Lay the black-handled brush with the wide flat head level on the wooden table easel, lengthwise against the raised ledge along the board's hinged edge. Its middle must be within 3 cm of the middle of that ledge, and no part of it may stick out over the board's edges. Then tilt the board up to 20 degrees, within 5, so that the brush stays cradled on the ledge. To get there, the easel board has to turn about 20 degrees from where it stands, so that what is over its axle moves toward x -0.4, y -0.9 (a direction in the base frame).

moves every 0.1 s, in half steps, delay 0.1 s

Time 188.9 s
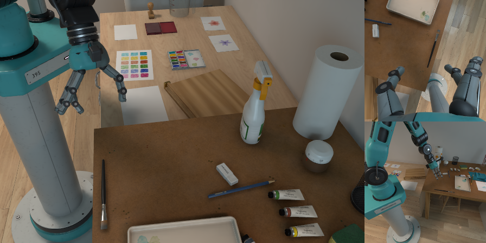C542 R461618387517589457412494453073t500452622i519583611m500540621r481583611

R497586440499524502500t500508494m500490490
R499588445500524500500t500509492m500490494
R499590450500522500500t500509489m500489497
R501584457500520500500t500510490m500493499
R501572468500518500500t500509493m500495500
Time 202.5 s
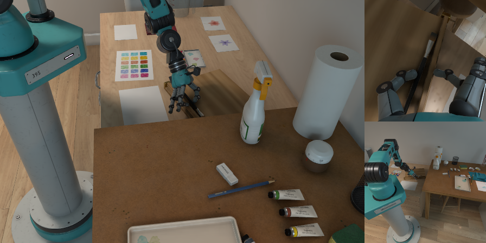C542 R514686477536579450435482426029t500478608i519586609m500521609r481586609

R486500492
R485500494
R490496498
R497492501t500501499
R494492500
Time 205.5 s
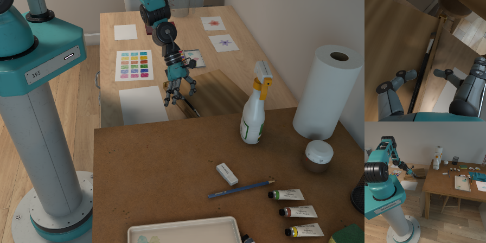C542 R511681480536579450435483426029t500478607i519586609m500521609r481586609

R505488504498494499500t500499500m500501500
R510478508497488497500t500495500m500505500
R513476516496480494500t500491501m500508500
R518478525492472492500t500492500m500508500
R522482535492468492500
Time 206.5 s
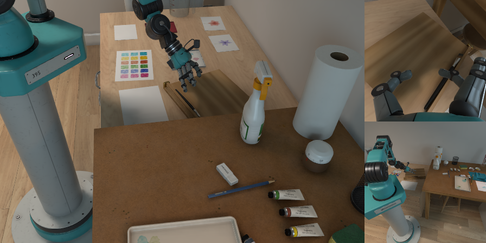C542 R522673499565568467475478406046t500469607i519586609m500530609r481586609

R533506572493464491500
R533510572493466491500
R533514570493466491500
R533518570493464491500
R531520565493464491500
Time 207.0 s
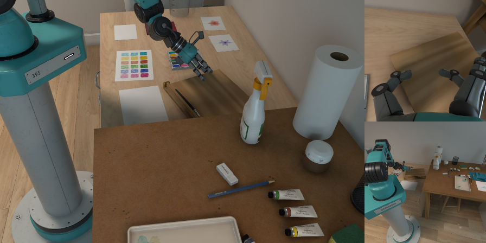C542 R532676520579560487505472404046t500469607i519586609m500530609r481586609

R532524559493464491500
R530528552493464491500
R529528545492466492500
R525528532492470492500
R519526521494474493500
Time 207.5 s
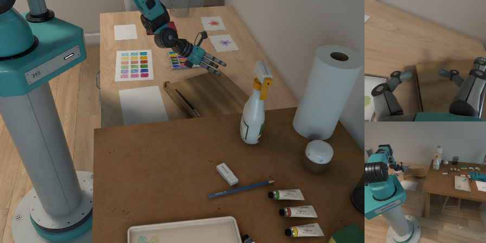C542 R540683534584554509533463413046t500469607i519586609m500530609r481586609

R514522513498480495500
R510516506499488497500
R506510502500494500500
R503502499500498500500
R500500500
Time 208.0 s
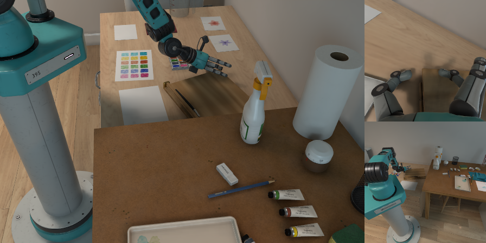C542 R543687536584552517541461417046t500469607i519586609m500530609r481586609

hold
hold
R502502496
R505502493
R508504492
R505504493
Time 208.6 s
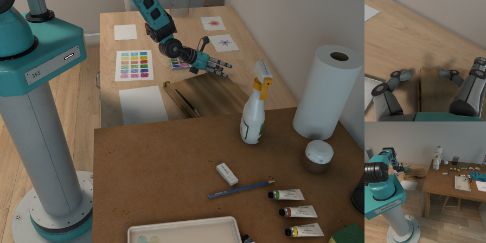C542 R544688535584552517541461417046t500469607i519586609m500530609r481586609

R505504493
R506504492
R506504492
R505504493
R503506497
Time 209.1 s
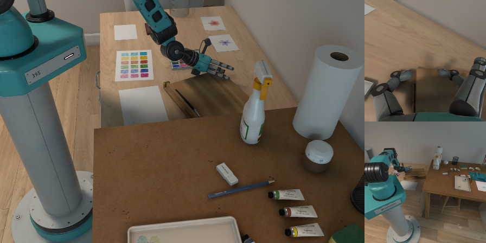C542 R545689533584552517541461417046t500469607i519586609m500530609r481586609

R501510498
R500512500
R500510500
R500500500
Rt500499501
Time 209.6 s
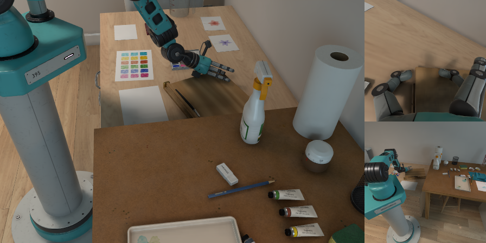C542 R545690533584552517541462417046t500469607i519586609m500530609r481586609

hold
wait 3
R504502495t500499500
R507502488
R510504482
R510502480
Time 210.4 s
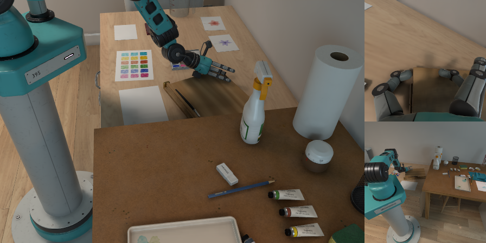C542 R546690531584552517541461417047t500468608i519586609m500530609r481586609

R508502482
R506500485499500497500
R504496491504500491500
R500492496507500483500
R498490499511500479500t500502499
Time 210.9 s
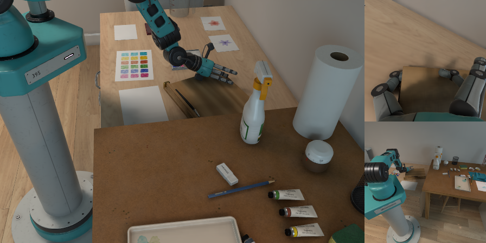C542 R548690528586548518539462416048t500467608i519586609m500530609r481586609

R498490499513500473500
R498492499513500473500t500503499
R496494498511500479500
R498498499508500486500
Rt500505498
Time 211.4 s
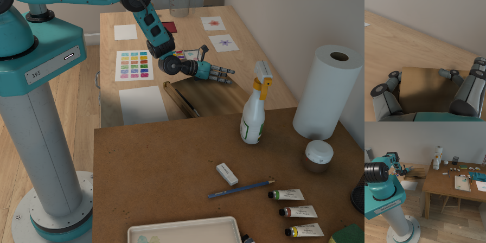C542 R547687528593530522532463413050t500465609i519586609m500530609r481586609

R500504500t500506498
Rt500507498
hold
R501502498506500485500t500507498
R503500499509500480500t500508498
R503498499511500474500
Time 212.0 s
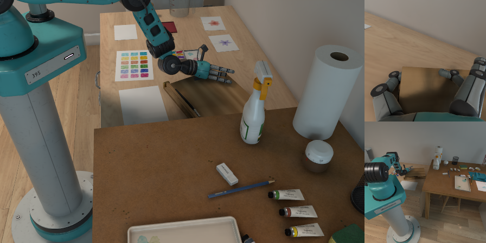C542 R547687528593529522532464412050t500466609i519586609m500530609r481586609

R504494500512500471500t500509498
R506490500513500469500t500510498
R508488501515500465500t500511498
R511486500516502463500
R511486500515502465500t500512498
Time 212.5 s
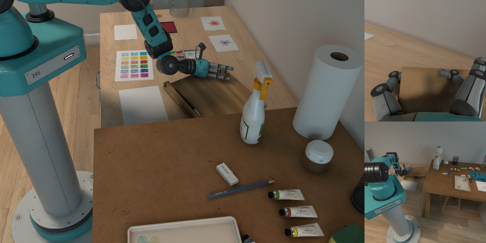C542 R547682528595520524529466411050t500465610i519586609m500530609r481586609

R507492499514502467500t500512498
R505496498513502469500t500512498
R502504496510502472500t500512498
R500508494509502473500
R499512493508502475500
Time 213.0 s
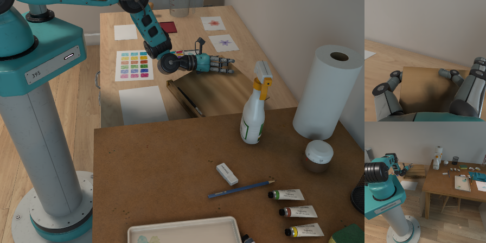C542 R549673529597506525525469408048t500467610i519586609m500530609r481586609

R496520494507502479500t500511497
R498524495
hold
R497530492503502484500t500510497
hold
hold
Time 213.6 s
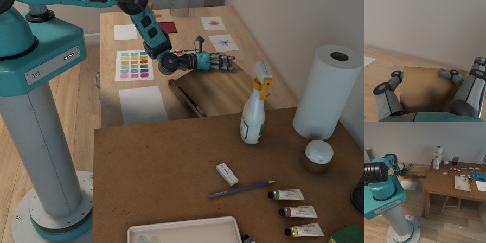C542 R549671529597502525524470408047t500468610i519586609m500530609r481586609

R498520495501504487500
R500508500498504490500
R504504502491504496500t500509496
R510498502486506503500
R511500500483506510500t500506497
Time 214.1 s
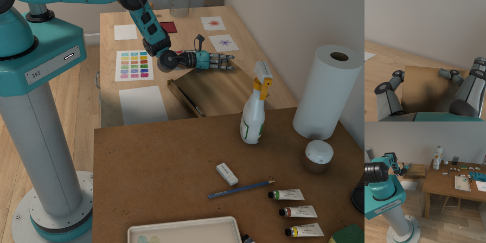C542 R549671529597510522524463410042t500473609i519586609m500530609r481586609

R506500502484504513500t500503498
R500498504490502509500t500500499
R496500509t500499499
R490498520t500497500
R481496529502502501500t500496500
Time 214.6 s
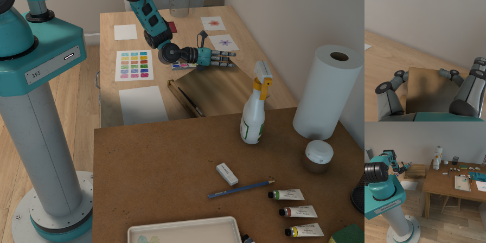C542 R549672532596518519525458413041t500474607i519586609m500530609r481586609

R476492527505508504500t500496501
R473490519507516509500t500496501
R471488512512524514500
R472490504513528514500t500502500m500498500
R475488498513530514500t500506500m500495500
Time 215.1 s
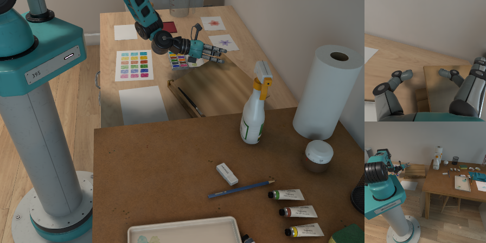C542 R541669536596527502511469406044t500471608i519586609m500529609r481586609

R473488491513530516500
R471486486513530516500m500495500
R468488482515530515500m500495500
R468486478515530515500
R468486473513528516500t500502500m500497500
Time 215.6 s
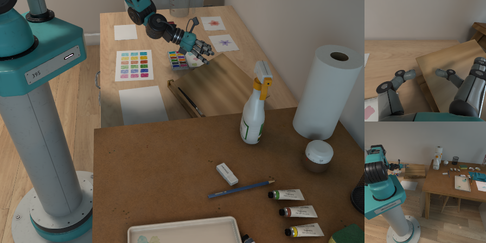C542 R533666531590540483490481402032t500476608i519586609m500523609r481586609

R466490466513530516500t500499499m500497499
R467492460513530516500t500503498i500497503m500492497r500497503
R468492456513528516500t500501499i500501500m500499500r500501500
R468494452515530517500t500502499i500499501m500496499r500499501
R470498448515530515500t500500501i500501499m500503502r500501499
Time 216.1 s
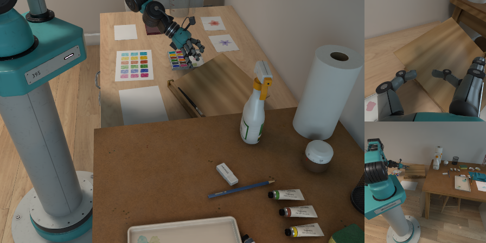C542 R523664520575557466465490407026t500478607i519585609m500518608r481585609

R469502444513528514500
R471504440513528516500m500503501
R474508437515530517500i500502498r500502498
R478512434515530517500
R480516435513530516500
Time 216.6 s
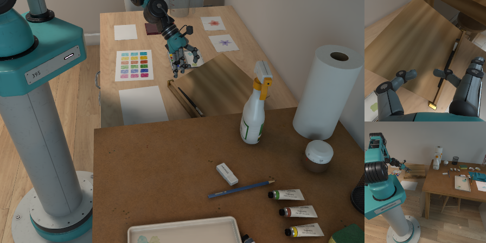C542 R515666503554572456441495419029t500478608i519585610m500520609r481585610

R484520435513530516500
R488524436515528517500
R493528439515528517500
R498532443513528514500
R506534450513528514500
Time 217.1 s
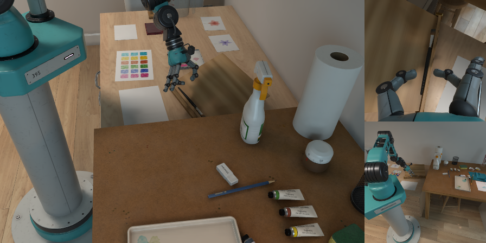C542 R512673485530584455422494438029t500477608i519585610m500521609r481585610

R511534459515528515500
R512530471512524514500
R511520483507516509500
R506510492505508504500
hold
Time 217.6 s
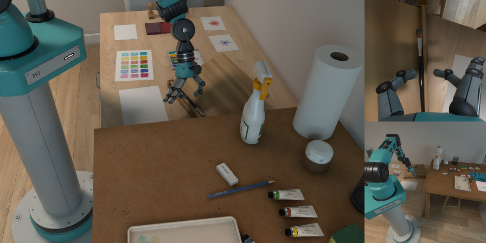C542 R514680478512590459412491453029t500477608i519585610m500521609r481585610

hold
R503506477
R505510452
R505512441501502498500
R506512444
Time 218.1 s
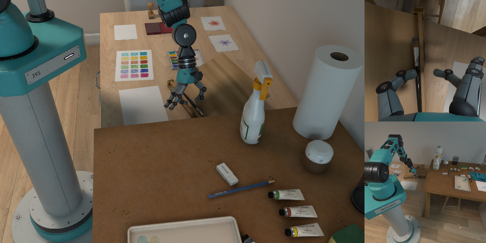C542 R515682468513590459412492454029t500477608i519585610m500521609r481585610

R512514446500502500500
R518516451
R514514471
R508510492
R503506503
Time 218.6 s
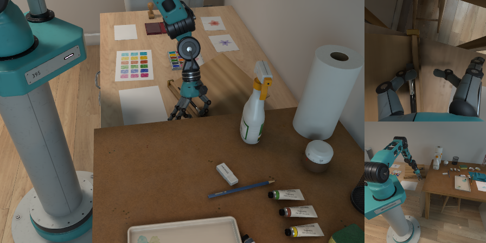C542 R518685460512590459411491454029t500477608i519585610m500521609r481585610

R503504503
R504504502
R506504502
hold
R501504503
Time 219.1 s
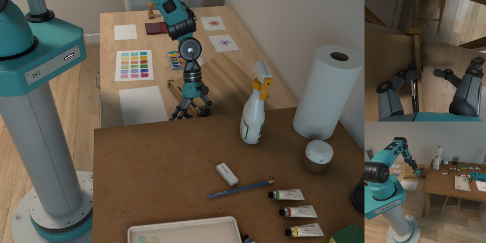C542 R519686460513590459411492454027t500479607i519585610m500521609r481585610

R501504503
Rt500497502
R500496500
R496484500
R483466510t500499500
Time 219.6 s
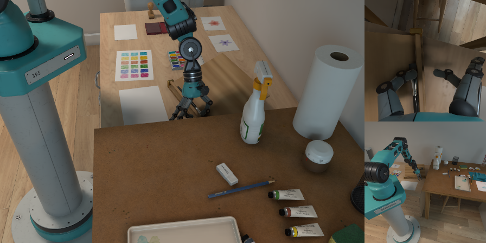C542 R519684461512590459411492454029t500477608i519585610m500521609r481585610

R469454526m500502500
R461444542t500496499m500505500
R454442557t500492500m500508500
R451448566t500489502m500511502
R449456570t500488506m500512506
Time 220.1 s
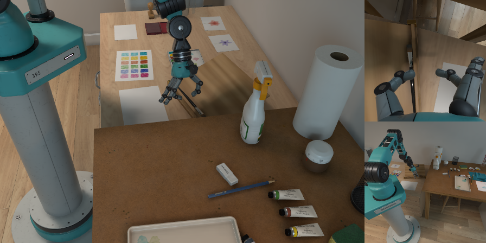C542 R508670474513590459411492454041t500472608i519585610m500527610r481585610

R458468558t500487510m500512510
R469480543t500489512m500512512
R482492523t500488509m500508508
R494498508t500489505m500511504
Rt500488502m500511501
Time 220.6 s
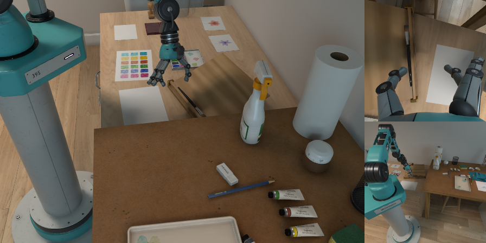C542 R500665484513590459411492454079t500453622i519585610m500546623r481585610

Rt500488501m500513501
Rt500487500m500512500
Rt500491500m500510500
hold
Rt500496500
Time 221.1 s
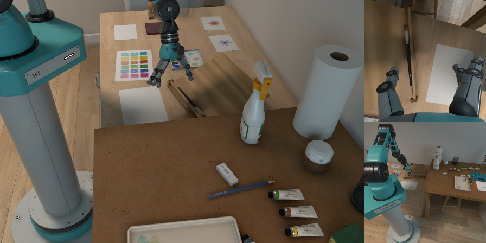C542 R500665483512590459411492454106t500438622i519585610m500562623r481585610

hold
hold
hold
hold
hold
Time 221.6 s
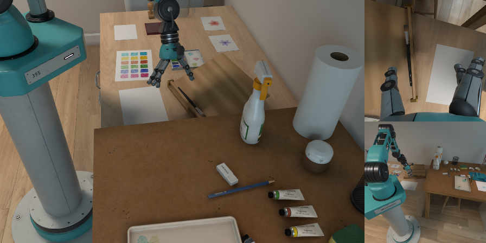C542 R500665483512590459411492454106t500436622i519585610m500563623r481585610

hold
hold
hold
hold
hold
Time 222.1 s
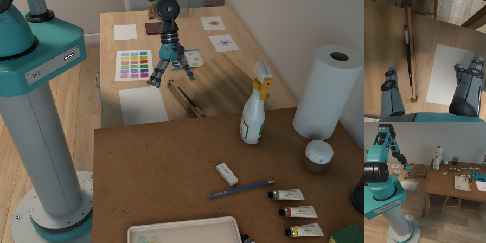C542 R500665483512590459411492454106t500436622i519585610m500563623r481585610

done
